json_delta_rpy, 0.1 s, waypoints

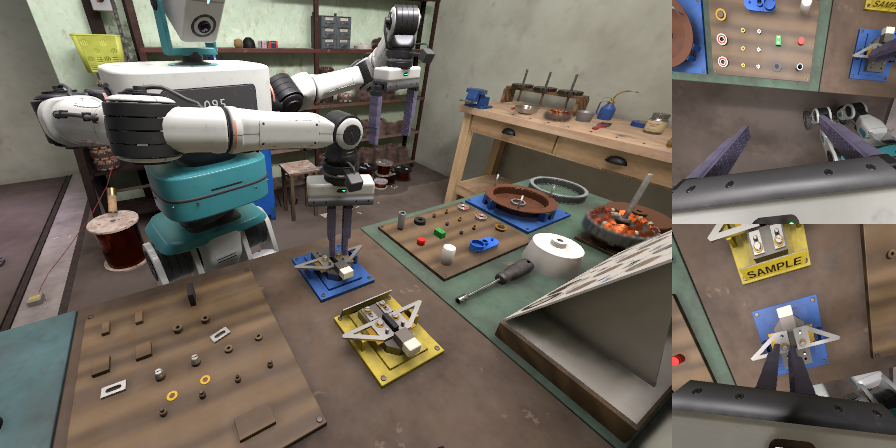R 431 106 43, 0 0 -100, -59 -81 0, 16. L 315 401 219, 0 0 -100, 0 -100 0, 128. Base. Camera 832 -282 444, -62 59 -52, 68 74 2

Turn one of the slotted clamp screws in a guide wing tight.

{"right": {"position": {"x": -1.0, "y": -1.0, "z": -0.3}, "rotation": {"roll": 0.0, "pitch": 0.0, "yaw": 15.6}}, "left": {"position": {"x": 0.8, "y": -0.1, "z": -0.1}}, "base": {"forward": -0.5, "left": 0.0, "turn_left": 0.0}}
